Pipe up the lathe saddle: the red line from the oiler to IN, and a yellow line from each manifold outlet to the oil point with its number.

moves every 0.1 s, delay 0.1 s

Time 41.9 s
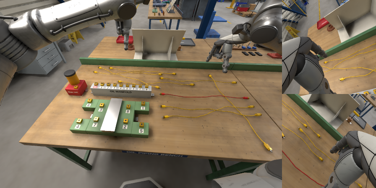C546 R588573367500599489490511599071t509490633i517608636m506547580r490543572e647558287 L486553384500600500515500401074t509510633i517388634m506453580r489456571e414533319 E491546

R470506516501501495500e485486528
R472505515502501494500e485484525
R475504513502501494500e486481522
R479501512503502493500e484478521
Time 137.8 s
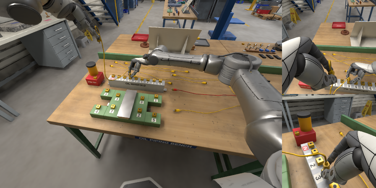C546 R486613400453584472442494581004t516536635i517564636m507549568r489547560e593561337 L458542370550586513525500403001t516462634i517438636m507451568r489453560e377496273 E491546

R502497499t499497499i499505499m500499501r500499501 Lt501482494
R503493500t499493500i499509500m500498504r500498505 Lt501482494
R506486501t499494500i499506500m499498508r500499506 Lt501482494
R510480503t500497500i500502500m499499505r500499506 Lt501482494
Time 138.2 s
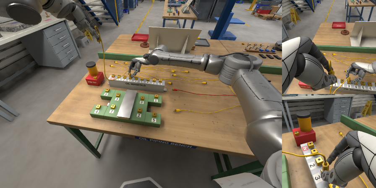C546 R486612400453584472442494581010t516533634i516569635m507548569r489545562e594561337 L458542370550586513525500403001t516462634i517438636m507451568r489453560e377496273 E491546

R516474503500501498500i500499500r500499505 Lt501482494
R523468500500503495500m500500502r500499504 Lt501482494
R529464496501505492500r500499503 Lt501482494
R534464492502506489500m500500502 Lt501482494
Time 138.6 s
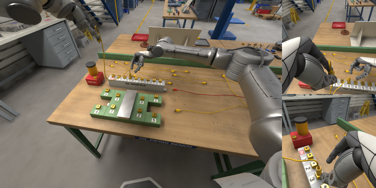C546 R493601401455585474444496582013t515530634i516572635m507547575r489544570e598554335 L458542370550586513525500403001t516462634i517438636m507451568r489453560e377496272 E491546

R536465490502507487500i500499500m500500502e519464488 Lt501482494
R536467489501507486500m500500502e516463487 L500501499t501482494
R538470488502508486500m500500502 L501509499t501482494
R540475487502509485500m500500503 L502521499t501482494
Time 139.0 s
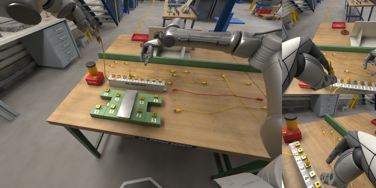C546 R509586398468593480452503588013t515530634i516572636m507546577r489543571e607539330 L458542370550586513525500403001t516462635i517438636m507451568r489453560e377496273 E491546

R540481487503510485500 L504533499t501482494e499512512
R538488488503509485500m500501502 L505543499t501482494e498517515
R537493488503509486500 L506549498t501482494e496525519
R537495488504509486500 L505553498t502480493i504521491e496530521
